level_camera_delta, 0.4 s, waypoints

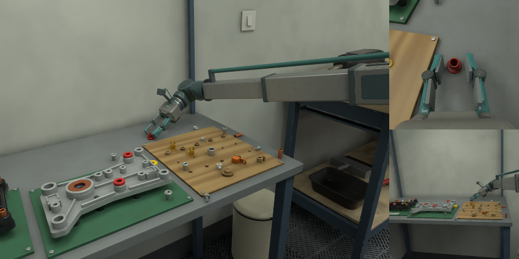R -164 445 1053, -60 50 -63, -73 0 69, 35. Base. Camera 464, -1 38 92, 100 1 0

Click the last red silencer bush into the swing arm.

R500500500500500500465 B500500500
